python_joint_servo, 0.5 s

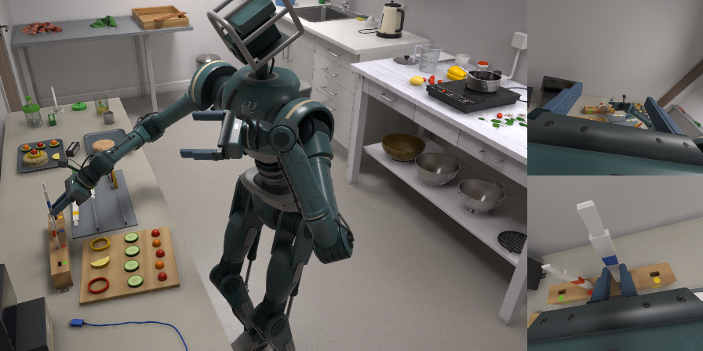R joints 37 42 -46 95 11 -64 61, 614 -304 944, 76 -20 -62, -27 -96 -1, 17. L joints 32 47 18 138 -91 69 27, 387 197 1331, 67 -74 -7, -69 -65 32, 110. Torso joints 466. Base. Camera 870 1055 1804, -54 -67 -51, -78 63 0
right.servo_j([0.648, 0.740, -0.808, 1.667, 0.189, -1.121, 1.063])
right.gripper.move(0.017)
left.servo_j([0.553, 0.818, 0.316, 2.416, -1.596, 1.199, 0.469])
left.gripper.move(0.110)
torso.move(0.466)
base.move(0.000, 0.000, 0.000)

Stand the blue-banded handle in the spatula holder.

right.servo_j([0.596, 0.703, -0.820, 1.589, 0.109, -1.040, 1.101])
right.gripper.move(0.000)
